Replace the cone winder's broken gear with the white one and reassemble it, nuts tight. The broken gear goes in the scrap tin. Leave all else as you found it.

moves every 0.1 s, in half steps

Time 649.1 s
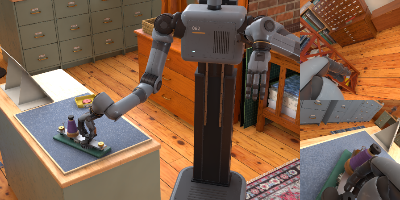C527 R419753663500600499424501565024t516526624i525566624m506566624r486543556e496717724 L587668593501600501529499596096t517513622i529394623m506393625r482393621e668665652

R504502504498384500500m500501500
R502502506498384500500
R502502504498384500500r500499504e457480594
R502502504498392500500t501499500m500501500r500499505
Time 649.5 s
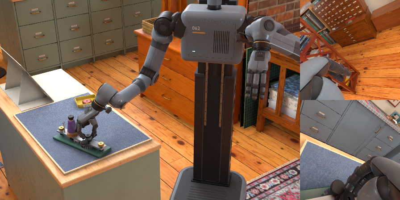C527 R419753663500600500402500482026t516525624i525568624m506567624r486543556e492717750 L587668593501600501529499596096t517513622i529394623m506393625r482393621e668665652

R502500504498434500500i500501500r500499505
R500500504496478498500m500501501r500499505
Rr500499505
Rr500499504
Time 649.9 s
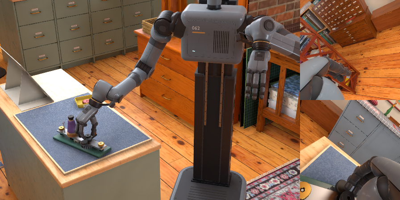C527 R420753663500600499417499444028t516524624i526569624m506569625r487541564e488713757 L587668593501600501529499596096t517513622i529394623m506393625r482393621e668665652

R502500502500500500500t500503500i500499500m500497500r500500503
Rt500505500i500497501m500495500
Rr500500501
Ri500496500
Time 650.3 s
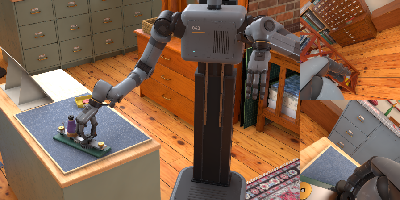C527 R420753663500600499417499444022t516527624i525567625m506565625r487541567e488713757 L587668593501600501529499596096t517513622i529394623m506393625r482393621e668665652

Rt501504499i500499499m500498499r500500499
Rt501508498i500498499m500496498r500500497
R500502502500508500500t501511497i500497499m500495498
R500502502500550500500i500496499m500495498r500500497
